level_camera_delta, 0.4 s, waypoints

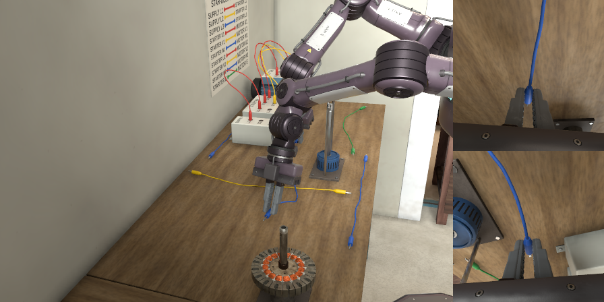R 202 585 1306, 18 93 33, -86 -2 51, 11. L 79 599 922, -22 93 -31, 83 1 -55, 10. Base. Camera 667, -2 43 90, 100 5 0

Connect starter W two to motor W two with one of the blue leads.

R467418554468503524490 L499445584536461485490 B500500500
